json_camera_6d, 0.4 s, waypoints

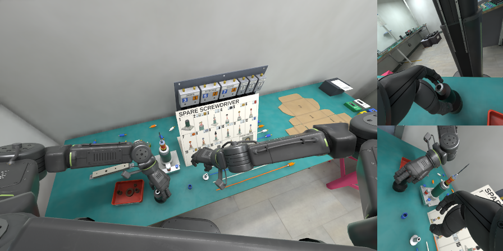R 49 161 552, 0 61 79, -83 -44 35, 31, tips 13 18 105, 20 61 105, 5 61 105, -8 34 56, -18 33 50. L -122 274 573, -13 75 64, -83 -44 34, 48, tips 13 -9 104, 20 -69 105, 5 -69 105, -8 -34 55, -17 -33 50. Base. Head 4 52. Camera 701, 0 -61 -79
{"right": {"position": [0.049, 0.161, 0.552], "rotation": [-0.562, 0.654, -0.507, -0.827, -0.444, 0.345], "gripper": 0.031, "thumb": [0.013, 0.018, 0.105], "index": [0.020, 0.061, 0.105], "middle": [0.005, 0.061, 0.105], "ring": [-0.008, 0.034, 0.056], "little": [-0.018, 0.033, 0.050]}, "left": {"position": [-0.122, 0.274, 0.573], "rotation": [-0.540, 0.488, -0.685, -0.831, -0.439, 0.342], "gripper": 0.048, "thumb": [0.013, -0.009, 0.104], "index": [0.020, -0.069, 0.105], "middle": [0.005, -0.069, 0.105], "ring": [-0.008, -0.034, 0.055], "little": [-0.017, -0.033, 0.050]}, "base": [0.000, 0.000, 0.000], "head": [0.076, 0.908]}

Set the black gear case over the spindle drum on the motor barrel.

{"right": {"position": [0.049, 0.161, 0.552], "rotation": [-0.562, 0.654, -0.507, -0.827, -0.443, 0.345], "gripper": 0.031, "thumb": [0.013, 0.018, 0.105], "index": [0.020, 0.061, 0.105], "middle": [0.005, 0.061, 0.105], "ring": [-0.008, 0.034, 0.056], "little": [-0.018, 0.033, 0.050]}, "left": {"position": [-0.122, 0.275, 0.574], "rotation": [-0.540, 0.489, -0.685, -0.831, -0.440, 0.341], "gripper": 0.039, "thumb": [0.013, -0.014, 0.104], "index": [0.020, -0.064, 0.105], "middle": [0.005, -0.064, 0.105], "ring": [-0.008, -0.034, 0.055], "little": [-0.018, -0.033, 0.050]}, "base": [0.000, 0.000, 0.000], "head": [0.077, 0.907]}
